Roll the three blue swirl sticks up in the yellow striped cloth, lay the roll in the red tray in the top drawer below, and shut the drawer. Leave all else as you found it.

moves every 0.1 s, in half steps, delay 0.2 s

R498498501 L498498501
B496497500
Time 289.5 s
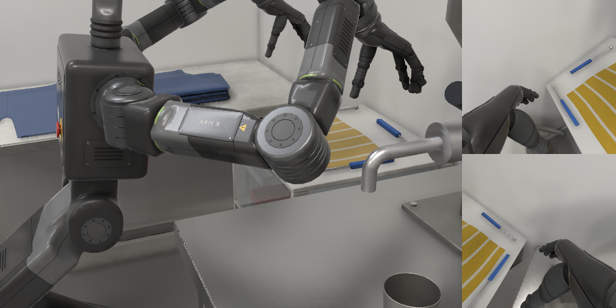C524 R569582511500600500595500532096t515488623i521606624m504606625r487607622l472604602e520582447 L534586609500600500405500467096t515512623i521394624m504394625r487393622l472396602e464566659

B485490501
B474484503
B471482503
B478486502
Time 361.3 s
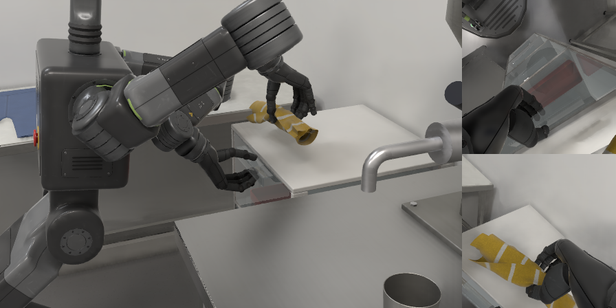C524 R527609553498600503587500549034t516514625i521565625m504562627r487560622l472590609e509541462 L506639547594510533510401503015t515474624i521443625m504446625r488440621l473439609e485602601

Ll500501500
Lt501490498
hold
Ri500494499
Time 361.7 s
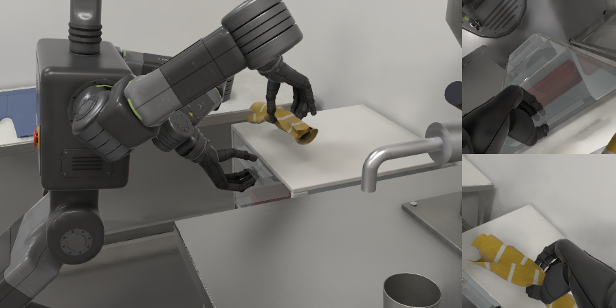C524 R527609553498600503587500549033t516515625i521565625m504562627r487559622l472590609e509541462 L506639547594510533510401503014t515473624i521443626m504446625r488440621l473439609e485602601

hold
hold
hold
Rm500492497
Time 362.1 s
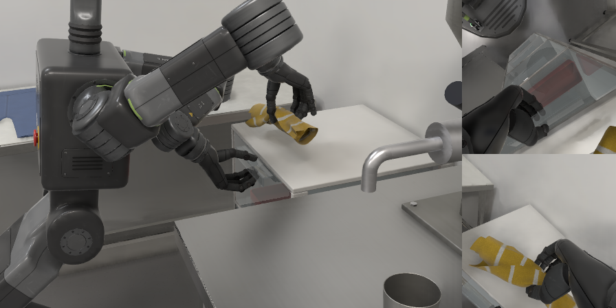C524 R527609553498600503587500549034t516515625i521565625m504562627r487560622l472590609e509541462 L506639547594510533510401503014t515474624i521443626m504446625r488440621l473439609e485602601

hold
hold
hold
hold
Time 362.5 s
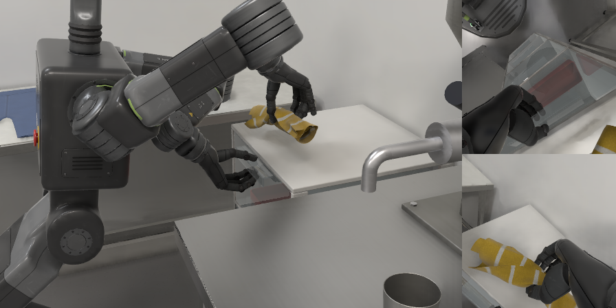C524 R527609553498600503587500549033t516515625i521565625m503562627r487560622l472590609e509541462 L506639547594510533510401503014t515474624i521443626m504446625r488440621l473439609e485602601

hold
hold
Rt499516497
R500498502 B499500500
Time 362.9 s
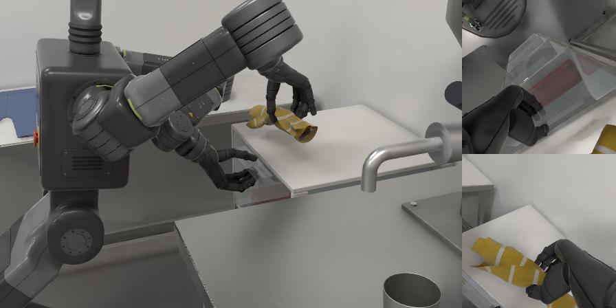C524 R527609553498600503587500549033t516515625i521565625m503562627r487560622l472590609e509541462 L506639547594510533510401503014t515474624i521443626m504446625r488440621l473439609e485602601

R501498502 B498500500
R503496503 B497500500
R503496503 B496500500
R505496503 B495500500
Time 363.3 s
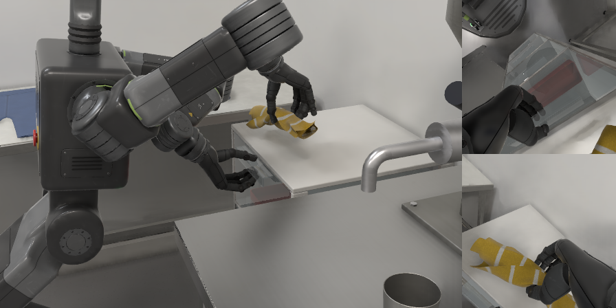C524 R527609553498600503587500549033t516515624i521565625m503562627r487560622l472590609e508541462 L506639547594510533510401503014t515474624i521443626m504446625r488440621l473439609e484602601

R507498506 B494500500
R511496507 Lt500489497m500501500l501502499 B493500500
R513496507t500516498 B492500500
R515496506i500493498 B491500500
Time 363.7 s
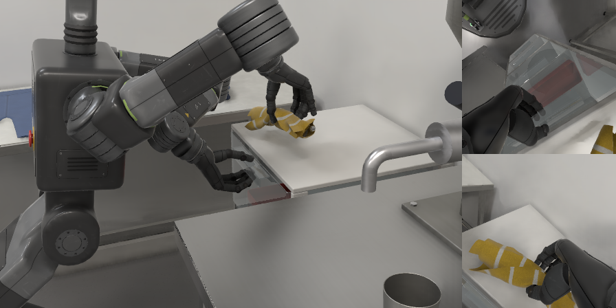C524 R527610553498600503587500549033t516515624i521565625m503562627r487560622l472590609e507542462 L504639546594510533510401503014t515474624i521443626m504445625r488440621l473440609e482602600

R517498508 Li499509497l501500500 B490500500
R519498509 B489500500
R520496509 B489500500
R522496509 B488500500
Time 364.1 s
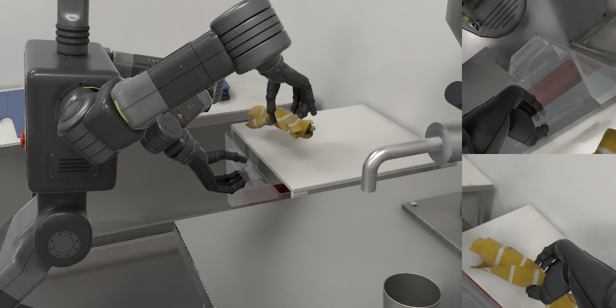C524 R527610553498600503587500549033t516515624i521565625m503562627r487560622l472590609e503543461 L500639545594510533510401503014t515474624i521443626m504445625r488440621l474440609e478602599

R524496510500500498500 Ll499500500 B487500500
R522496509 B486500500
R524496510e505504514 B486500500
R526498510e505502515 B485500500
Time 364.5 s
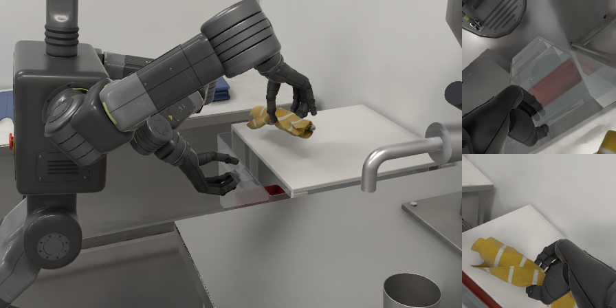C524 R527609553498600503587500549033t516515624i521565625m503562627r487560622l472590609e499544461 L494639543594510533510401503014t515474624i521443626m504445625r488440621l473439609e472602597

R528498511 B485500500
R528498511 B484500501
R530496513 B484500501
R530496513 B484500500
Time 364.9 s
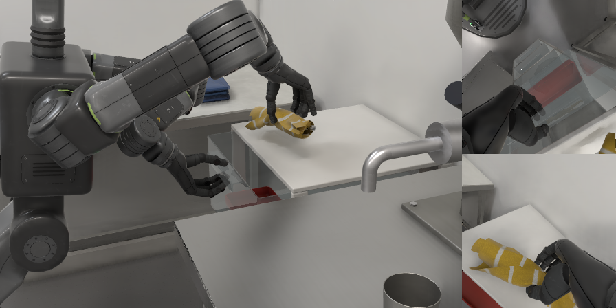C524 R527610553498600503587500549033t516515624i521565625m503562627r487560622l472590609e494545462 L487639541594510533510401503014t515474624i521443626m504445625r487440621l473439609e466602595

R530496513 B483500500
R530496511 B483500500
R530496511 B483500500
R532496514 B483500500
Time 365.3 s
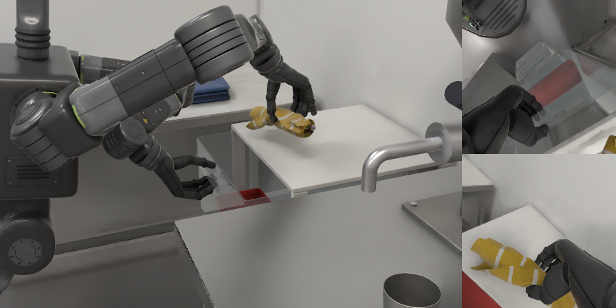C524 R527609553498600503587500549033t516515624i521565625m503562627r487560622l472590609e489547462 L481639539594510533510401503014t515474624i521443626m504445625r487440621l473439609e459602592

R532498514 B483500500
R532498512 B483500500
R530496511 B483500500
R528496513 B483500500
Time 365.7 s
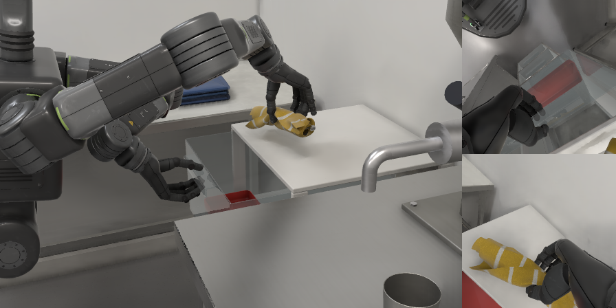C524 R527610553498600503587500549033t516515624i521565625m503562627r487560622l472590609e484550464 L474639536594510533510401503014t515474624i521443626m504445625r487440621l473439609e452602590

R530496513 B483500500
R528496511 B484500500
R528496511 B485500500
R528498511 B485500500
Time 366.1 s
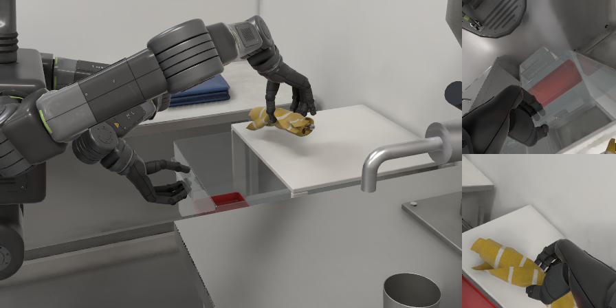C524 R527609553498600503587500549033t517515625i521565625m503562627r487560622l472590609e478552465 L466639534594510533510401503014t515474624i521443626m504445625r487440621l473439609e445602588

R526496510 B486500501
R524496510 B486500501
R524496510 B486500500
R522496510 B487500500
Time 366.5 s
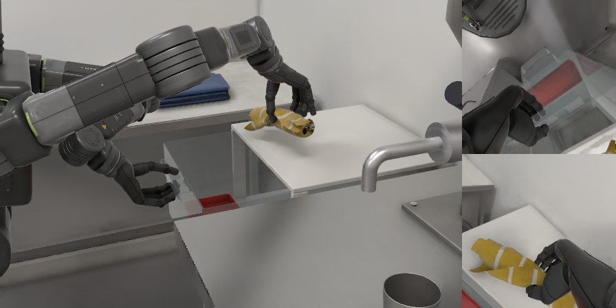C524 R527609553498600503587500549033t517515625i521565625m503562627r487560622l472590609e473555467 L461639532594510533510401503014t515474624i521443626m504445625r487440621l473439609e439602586

R520496509 B488500500
R520498509 B489500500
R518498509 B490500500
R517498506 B490500500
